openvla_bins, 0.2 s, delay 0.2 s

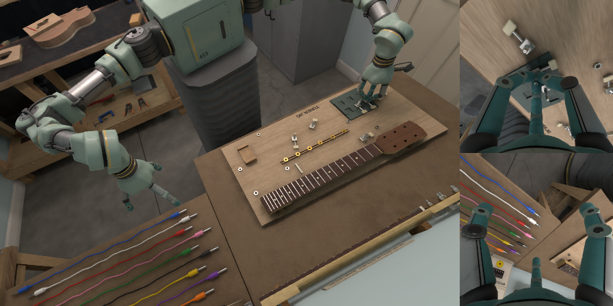R -224 116 652, 17 52 84, 83 -53 17, 142, tips 0 -82 147, 71 41 147, -71 41 147. L 538 -219 846, 21 54 81, 42 70 -57, 2, tips 0 9 146, 9 -5 146, -7 -4 145. Base. Camera 739, -16 -52 -84

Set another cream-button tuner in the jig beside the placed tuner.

128 128 128 128 128 128 255 128 128 128 128 128 128 128 128 128 128 128 128 128 128 128 8 128 133 129 133 125 130 123 126 130 128 128 128
